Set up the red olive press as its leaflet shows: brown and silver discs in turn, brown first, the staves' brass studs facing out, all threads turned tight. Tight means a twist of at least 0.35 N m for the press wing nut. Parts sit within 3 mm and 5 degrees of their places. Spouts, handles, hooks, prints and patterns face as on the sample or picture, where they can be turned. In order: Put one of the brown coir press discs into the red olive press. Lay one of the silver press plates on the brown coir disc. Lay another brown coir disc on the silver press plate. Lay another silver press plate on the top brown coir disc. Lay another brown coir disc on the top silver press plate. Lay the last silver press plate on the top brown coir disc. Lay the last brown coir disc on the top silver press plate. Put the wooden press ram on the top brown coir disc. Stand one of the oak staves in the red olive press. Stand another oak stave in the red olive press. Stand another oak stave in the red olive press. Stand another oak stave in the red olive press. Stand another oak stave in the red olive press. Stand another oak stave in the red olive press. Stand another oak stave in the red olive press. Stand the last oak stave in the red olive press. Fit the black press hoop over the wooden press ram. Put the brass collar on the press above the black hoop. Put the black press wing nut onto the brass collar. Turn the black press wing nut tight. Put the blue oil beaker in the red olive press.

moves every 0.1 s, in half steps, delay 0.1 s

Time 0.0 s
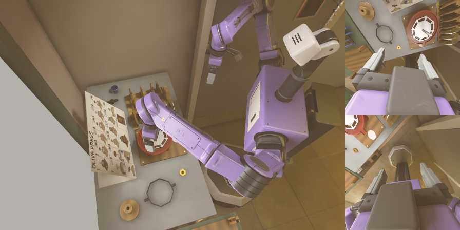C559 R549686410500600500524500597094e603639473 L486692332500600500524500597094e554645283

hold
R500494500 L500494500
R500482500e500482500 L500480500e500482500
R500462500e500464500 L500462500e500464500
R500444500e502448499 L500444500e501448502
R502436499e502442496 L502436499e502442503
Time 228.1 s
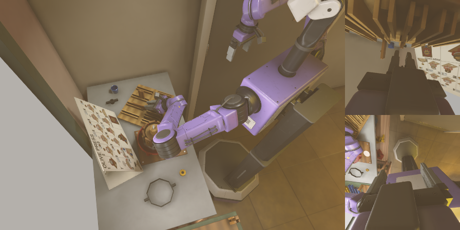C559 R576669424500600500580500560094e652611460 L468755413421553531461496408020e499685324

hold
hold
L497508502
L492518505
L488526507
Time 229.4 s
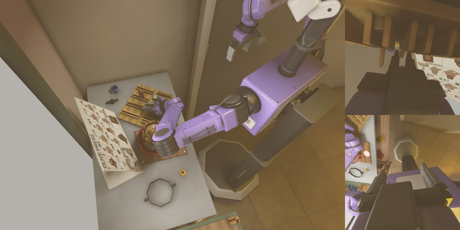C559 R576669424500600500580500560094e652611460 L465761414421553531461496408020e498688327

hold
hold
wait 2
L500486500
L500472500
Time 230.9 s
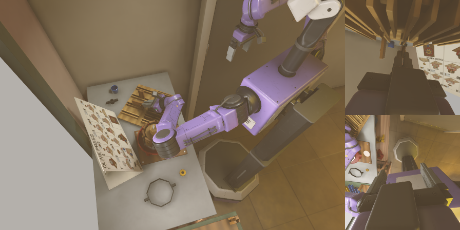C559 R576669424500600500580500560094e652611460 L465754415421552531462496408008e498686324

L504450476503490486500
L508440460508480476500
L510434444511472469500
L513436438514470465500
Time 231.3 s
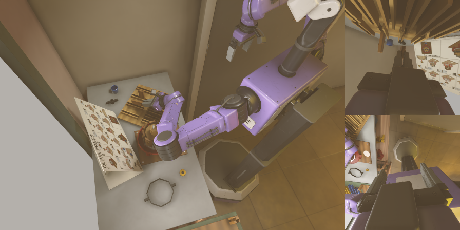C559 R576669424500600500580500560094e652611460 L465748411423557528466500406008e500682320

L513436438513470464500
L513438438514470463500
L514438439514470463500
L515440438514468463500
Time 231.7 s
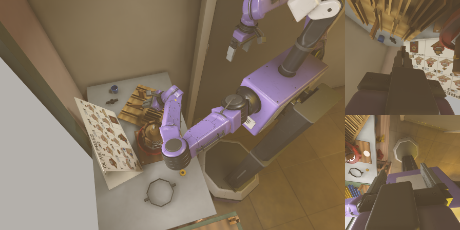C559 R576669424500600500580500560094e652611460 L467737401432570520483512402008e507675309

L515440438514468463500
L515440438511470462500
L515440438511470462500
L516440440513470461500e549482465
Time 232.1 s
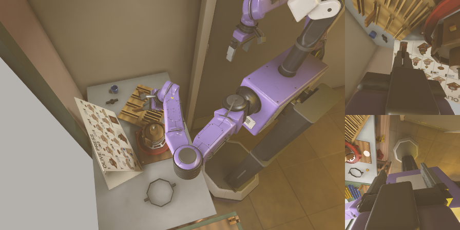C559 R576669424500600500580500560094e652611460 L470727391445582516505522403008e516671300

L516440440514468463500
L516440440514468463500
L517440442513468464500
L517440442513470461500
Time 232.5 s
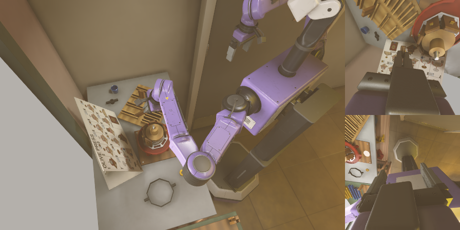C559 R576669424500600500580500560094e652611460 L473717380461591514527526407008e524669294

L519438443513470461500
L519438443513470461500
L522438446511468462500
L525438446511468462500
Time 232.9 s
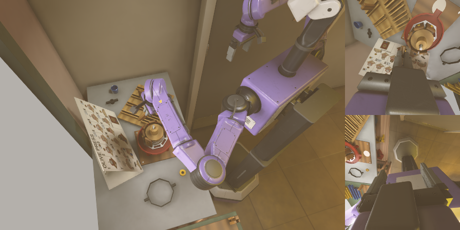C559 R576669424500600500580500560094e652611460 L476707371479596516548524416008e530667291

L526438448513470464500
L529438449514470463500
L533440451514470463500
L538444455513470461500
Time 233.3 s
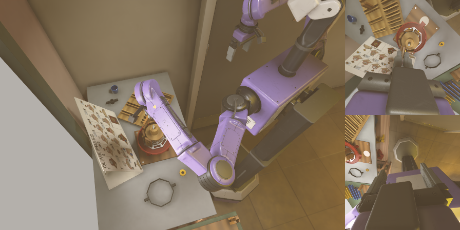C559 R576669424500600500580500560094e652611460 L480696362497598522567518428008e536663289

L547458463511470462500
L552484470511472465500e547486489
L550534478510476470500e543522482
L541584483508482476500
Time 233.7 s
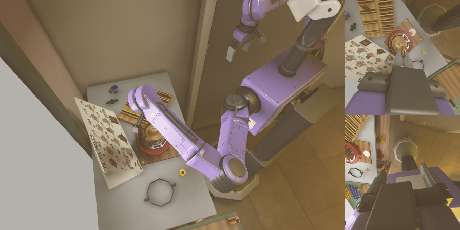C559 R576669424500600500580500560094e652611460 L488689355513595530581507442008e544657288

L529622489506488484500
L517638494504492491500
L510640496
L506634498499498498500
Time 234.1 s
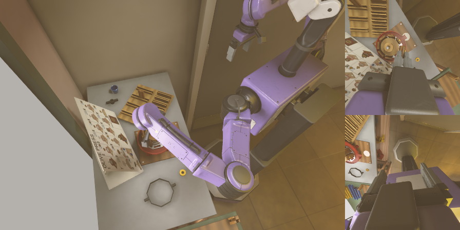C559 R576669424500600500580500560094e652611460 L493706353521591536586500449008e549666285

L504610500
L502582499
L500548500
hold
